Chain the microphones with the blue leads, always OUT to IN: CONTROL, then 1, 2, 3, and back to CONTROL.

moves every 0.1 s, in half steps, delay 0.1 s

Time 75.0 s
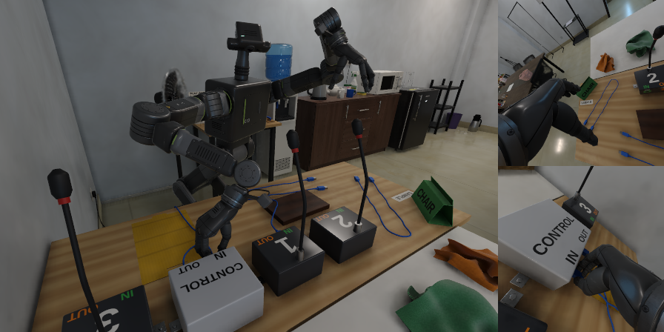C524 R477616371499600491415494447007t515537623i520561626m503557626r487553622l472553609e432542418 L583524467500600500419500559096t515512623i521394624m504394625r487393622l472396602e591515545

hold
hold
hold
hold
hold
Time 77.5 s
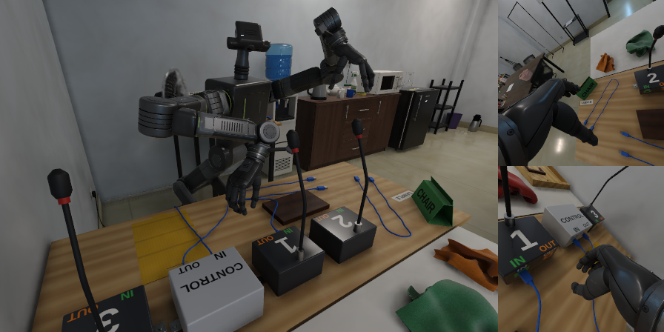C524 R500600405503600492437495422030t515524624i521569625m504569625r487570621l473572609e438537416 L583524468500600500419500559096t515512623i521394624m504394625r487393622l472396602e591515545

R585496597501468498500e603476488
R583500596503468499500
R582500598503468499500e616470504
R581504600503468499500e620466512
R581504602501468498500e621468519
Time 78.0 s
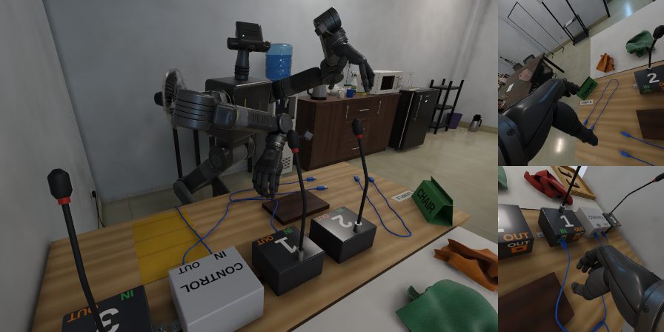C524 R521600427505600494460497409030t515524624i521569625m504569625r487570621l473572609e463532414 L583524468500600500419500559096t515512623i521394624m504394625r487393622l472396602e591515545

R578506603501468498500e626468534
R576508604503470499500e625474544
R574508602503470499500
R571512605503468499500
R569514606503468499500
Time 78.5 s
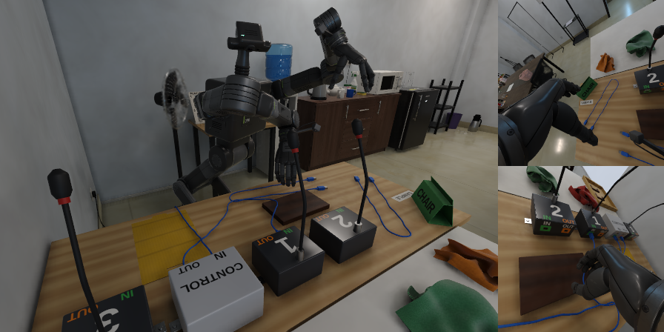C524 R541603454507600497487498401030t515524624i521569625m504569625r487570621l473572609e498526424 L583524468500600500419500559096t515512623i521394624m504394625r487393622l472396602e591515545

R568516608503468499500
R565520609503470499500
R563522610501468498500
R557528608501470498500
R553532606503470499500
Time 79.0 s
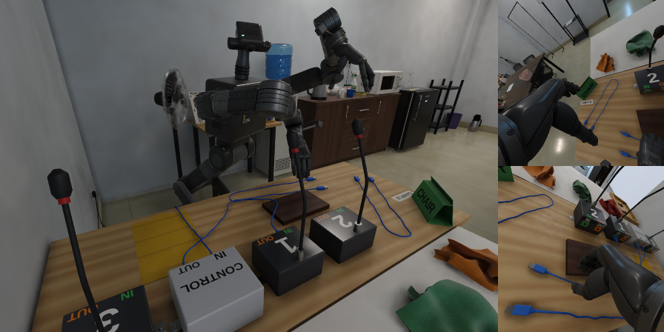C524 R555608477508600499510499401030t515524624i521569625m504569625r487570621l473572609e516529437 L583524468500600500419500559096t515512623i521394624m504394625r487393622l472396602e591515545

R546536591503474499500
R537536576503476499500
R527534553501482498500e529534537
R516528536500486500500e515542517
R508516518e505534504
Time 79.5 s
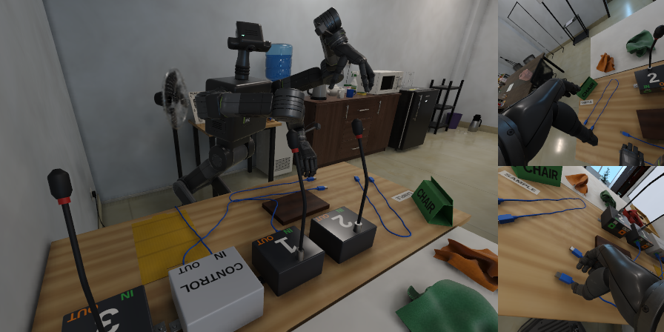C524 R565617497508600502530500405030t515524624i521569625m504569625r487570621l473572609e530539452 L583524468500600500419500559096t515512623i521394624m504394625r487393622l472396602e591515545

hold
R500498500501500498500
hold
hold
hold
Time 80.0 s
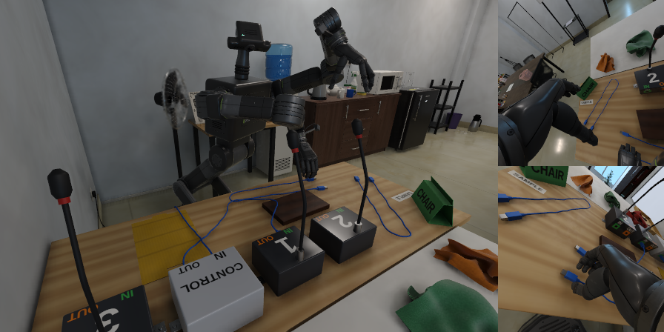C524 R566618498508600503531500405030t515524624i521569625m504569625r487570621l473572609e530541453 L583524468500600500419500559096t515512623i521394624m504394625r487393622l472396602e591515545

hold
hold
hold
hold
hold
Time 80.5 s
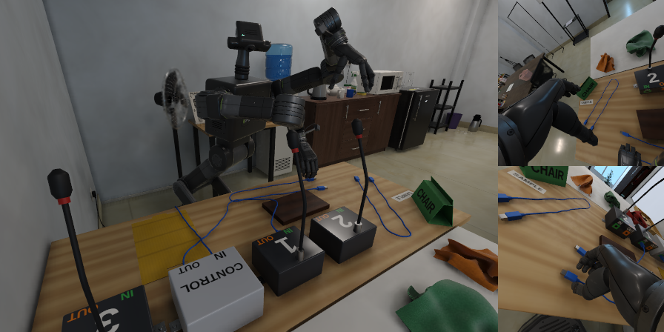C524 R566618497508600503531500405030t515524624i521569625m504569625r487570621l473572609e530541452 L583524468500600500419500559096t515512623i521394624m504394625r487393622l472396602e591515545

hold
hold
R498508499
R496518499
R496524499e500526500
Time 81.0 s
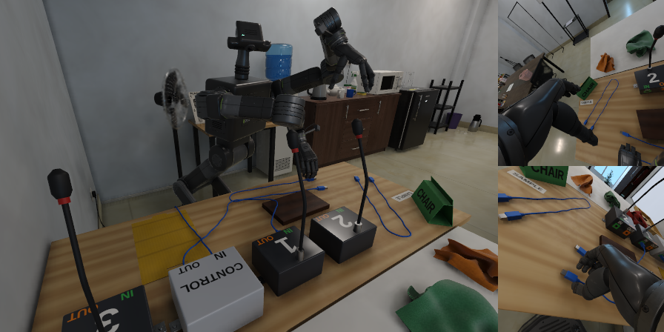C524 R566619497508600503531500405030t515524624i521569625m504569625r487570621l473572609e530541452 L583524468500600500419500559096t515512623i521394624m504394625r487393622l472396602e591515545

R497522501t500503500i500497500m500497500r500498500l500497500e499530497
R497518501t500505500i500495500m500495500r500496500l500495500
R499514502i500495500m500495500r500496500l500495500
R500506500t500504500i500495500m500495500r500496500l500495500
Rt500504500i500495500m500495500r500496500l500496500
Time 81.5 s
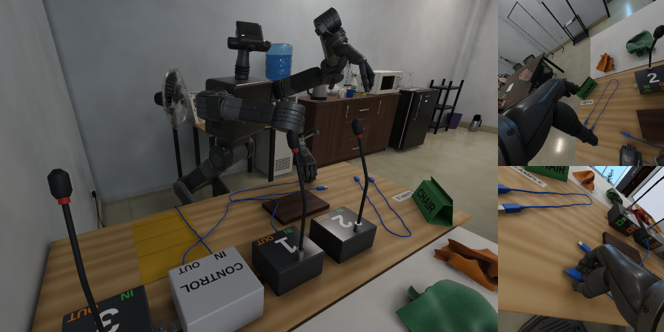C524 R566624497508600503531500405019t515529624i521563625m504563625r487565621l473566609e531546452 L583524468500600500419500559096t515512623i521394624m504394625r487393622l472396602e591515545

Rt500504500i500495500m500496500r500496500l500496500
R497500501t500504500i500494500m500495500r500496500l500496500
Rt500499500i500499500m500496500r500496500l500496500
Rm500496500r500496500l500496500
Rt500505499i499495499m499500500r500493500l500494500
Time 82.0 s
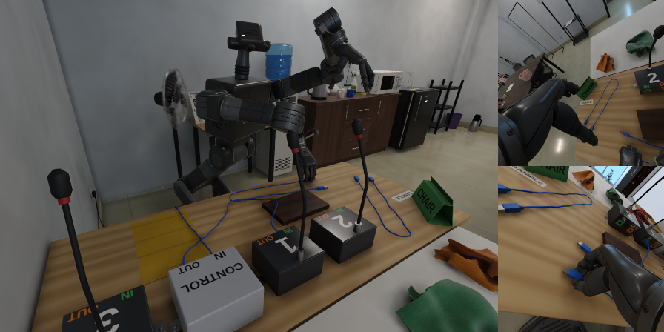C524 R566624497508600503531500405013t515530625i521560626m504557625r487559621l472559609e530546452 L583524468500600500419500559096t515512623i521394624m504394625r487393622l472396602e591515545

Rt501514496i499491497m500500499r500493500
Rt502521493i499488496m500498498
Rt502522492i499487495m500496498
Rt502521493l500499500
hold
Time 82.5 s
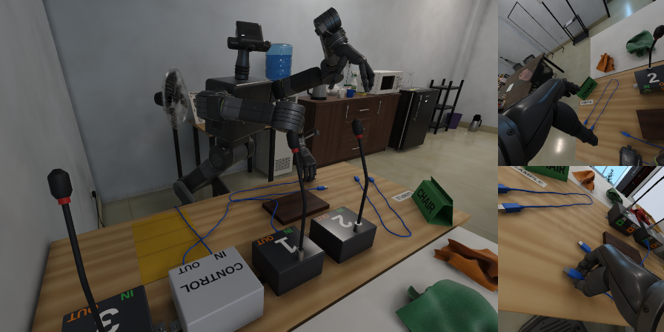C524 R566624497508600503531500405009t515533624i521559626m504557624r487553622l472555609e530547452 L583524468500600500419500559096t515512623i521394624m504394625r487393622l472396602e591515545

hold
Ri500486495m501496499
hold
hold
hold
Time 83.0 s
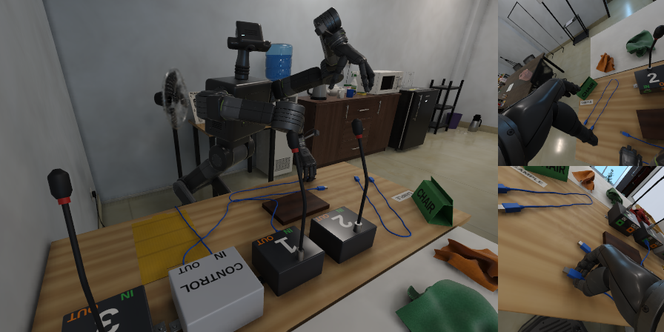C524 R565624497508600503531500405009t515533624i522559626m504557625r487553622l472554609e530546452 L583524468500600500419500559096t515512623i521394624m504394625r487393622l472396602e591515545

R499482497500504500500
R497466490500508500500
R494450476500522500500
R487448461500534500500
R484452447500542500500e481462476
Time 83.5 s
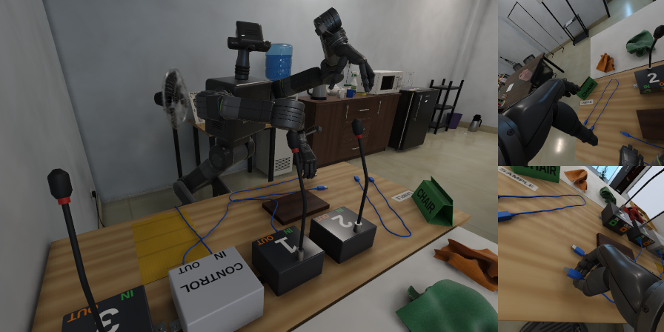C524 R565618494508600502522500403009t515534624i522559626m504557625r487554622l472554609e530544451 L583524468500600500419500559096t515512623i521394624m504394625r487393622l472396602e591515545

R484462436498544499500e478456472
R484472431498544499500e477458472
R483480427500544500500e473462470
R485484428500544500500e471470470
R486488426500544500500e471484470
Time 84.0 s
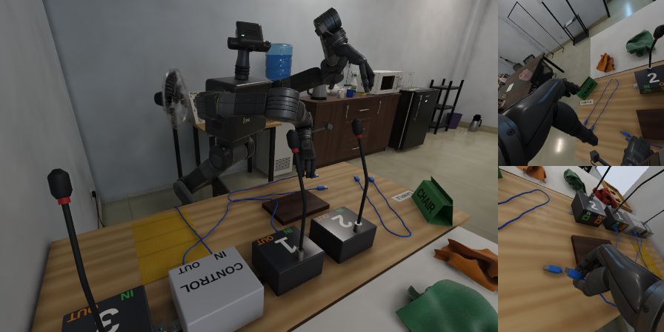C524 R561611478509600499486500401009t515534624i522559626m504557625r487554622l472554609e524535444 L583524468500600500419500559096t515512623i521394624m504394625r487393622l472396602e591515545

R485494428499544502500
R488496425497544501500
R488496425498544499500e474486477
R490500425498544499500e474478479
R493500424500546500500
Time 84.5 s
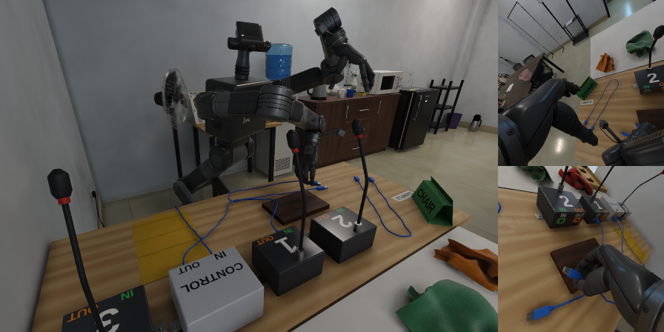C524 R558610458507600495448499414009t515534624i522559626m504557625r487554622l472554609e516531436 L583524468500600500419500559096t515512623i521394624m504394625r487393622l472396602e591515545

R495504425500544500500
R495508425500544500500
R496510426498544499500
R500510427497544501500
R504512429497542501500
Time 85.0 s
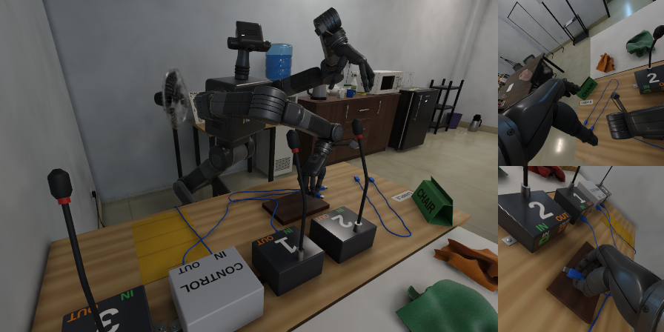C524 R557612442505600493423499436009t515534624i522559626m504557625r487554622l472554609e512533432 L583524468500600500419500559096t515512623i521394624m504394625r487393622l472396602e591515545

R509512433500532500500
R511514438500522500500
R513514449
R513512462498504499500
R509506482
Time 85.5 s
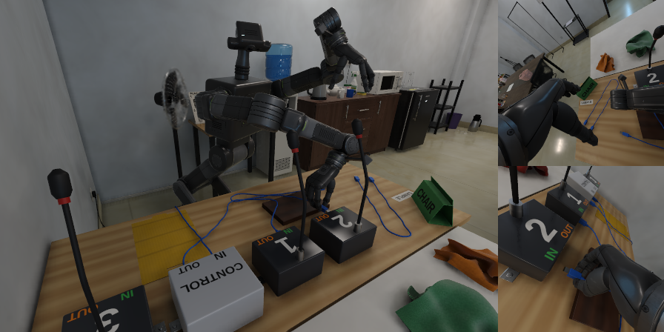C524 R560615426503600492412499453009t515534624i522559626m504557625r487554622l472554609e511538431 L583524468500600500419500559096t515512623i521394624m504394625r487393622l472396602e591515545

R504500495
hold
hold
hold
hold
